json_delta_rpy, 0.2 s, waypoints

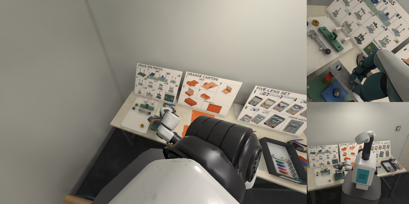R 281 -345 133, 9 -4 -100, 77 -63 9, 2, tips 15 38 124, 24 53 125, 7 55 125, -10 43 56, -22 41 51. Base. Head -41 51. Camera 46 -55 763, 47 -42 -78, -66 -75 0

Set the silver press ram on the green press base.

{"arm": {"position": {"x": -0.1, "y": 1.3, "z": -11.1}, "grip": 0.00, "thumb": {"thumb_x": 1.7, "thumb_y": 20.0, "thumb_z": -8.0}, "index": {"index_x": -3.0, "index_y": -10.1, "index_z": -4.2}, "middle": {"middle_x": -1.4, "middle_y": -9.5, "middle_z": -4.9}, "ring": {"ring_x": -0.3, "ring_y": -0.6, "ring_z": 0.2}, "little": {"little_x": 0.4, "little_y": 0.0, "little_z": 0.0}}, "base": {"forward": -0.1, "left": 0.2, "turn_left": 0.0}, "head": {"pan": 0.6, "tilt": -0.3}}
